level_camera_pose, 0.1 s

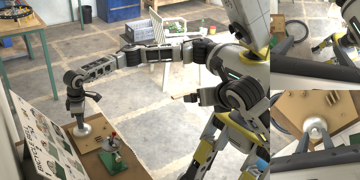R -234 717 832, 0 100 0, 11 0 -99, 34. L 204 453 637, -14 60 79, 98 0 18, 110. Camera 1621, -1 56 83, 100 1 0
R442679458500600500511500401034 L551613409486560579598500518110

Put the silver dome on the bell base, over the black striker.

R442681458500600500510500401034
